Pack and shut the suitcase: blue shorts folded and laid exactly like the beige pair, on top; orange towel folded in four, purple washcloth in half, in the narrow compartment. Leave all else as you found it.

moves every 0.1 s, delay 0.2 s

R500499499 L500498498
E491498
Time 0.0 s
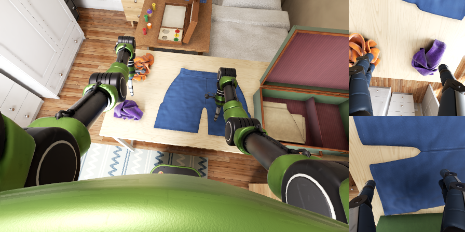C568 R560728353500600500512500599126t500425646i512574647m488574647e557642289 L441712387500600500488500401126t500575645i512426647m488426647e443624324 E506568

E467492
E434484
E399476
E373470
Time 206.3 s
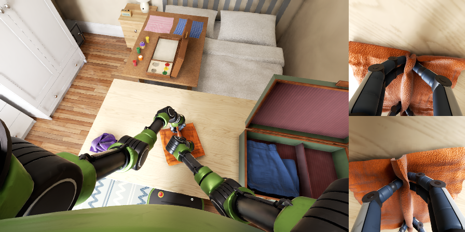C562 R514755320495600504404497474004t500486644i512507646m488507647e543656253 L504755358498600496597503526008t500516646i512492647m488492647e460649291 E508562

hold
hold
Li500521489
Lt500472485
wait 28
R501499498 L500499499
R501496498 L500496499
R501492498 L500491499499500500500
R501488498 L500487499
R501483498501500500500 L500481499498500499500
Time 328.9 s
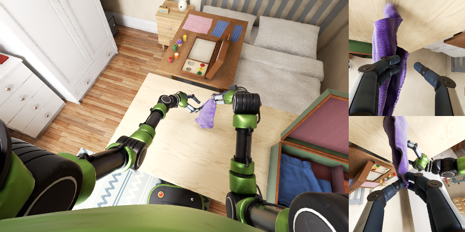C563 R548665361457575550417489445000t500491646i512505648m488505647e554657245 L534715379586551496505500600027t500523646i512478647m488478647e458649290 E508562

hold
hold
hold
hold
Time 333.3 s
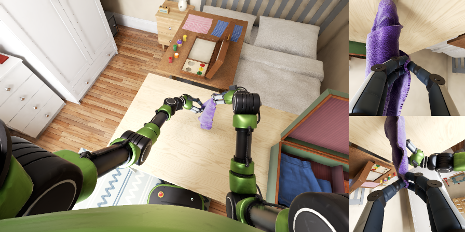C563 R548665361457575550417489445000t500491646i512505648m488505647e554657245 L542719378586551496505500600000t500508647i512494647m488495648e462647294 E508562

hold
hold
hold
hold
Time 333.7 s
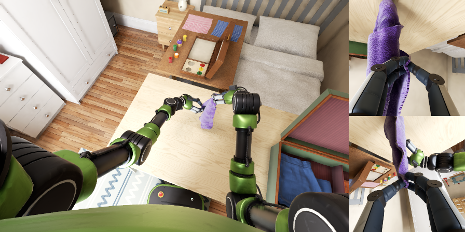C563 R548665361457575550417489445000t500491646i512505648m488505647e554657245 L542719378586551496505500600000t500506646i512495647m488496647e462647294 E508562

R500498498500500499500 L499497500502500501500
R501497498500499498500 L498496501503501501500
R502496497499499497500 L496493502505503502500
R503495496499499497500 L494491503506504503500
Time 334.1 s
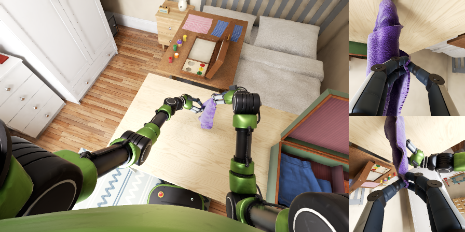C563 R548665361457576550417489445000t500491646i512505648m488505647e554657245 L542719378586552496505499600000t500506646i512495647m488496647e462647294 E508562

R505494495498498495500 L492487505508505505500
R506494494498498494500 L491485507510505506500
R507494493497498493500 L490483508511506507500
R508495493497498493500 L490483509510506507500
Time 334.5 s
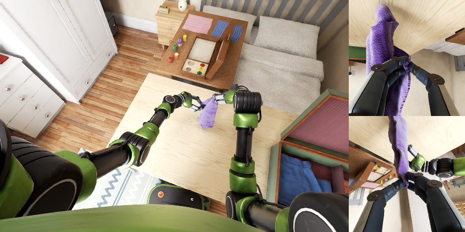C563 R550663360460578548418492443000t500491646i512505648m488505647e554657246 L540716380583555496510492599000t500506646i512495647m488496647e461647293 E508562

R509497493497497493500 L490482509510507508500
R509499494497497493500 L489482510509507509500
R510501494497497493500 L489481511509507509500
R510502495497498493500 L489481511508506510500
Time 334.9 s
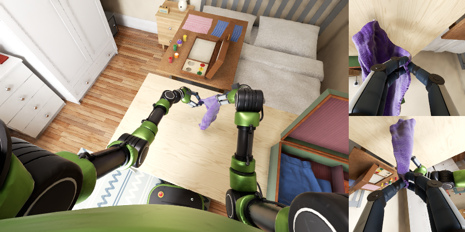C563 R553662358465583544419497441000t500491646i512505648m488505647e554657247 L536711383578563497518481596000t500506646i512495646m488496647e460648292 E508562

R510504495497498492500 L489481511508506510500
R510506496497498492500 L490480511508506510500
R510508496497497492500 L490480511507507510500
R510510497497497492500 L490479511507507511500
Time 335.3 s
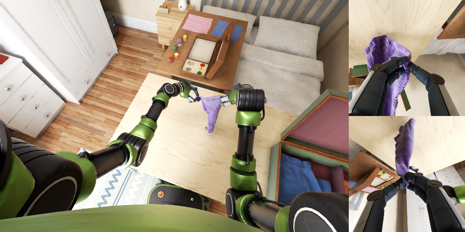C563 R557664356471587540421501439000t500491646i512505648m488505647e554657248 L533705387570571498528475593000t500506646i512496646m488496647e459648293 E508562

R510512498497497492500 L490480511506507512500
R509514500497497492500 L491480511506507512500
R508516501497497492500 L493481510505507512500
R507516502498498493500 L494482510505507512500
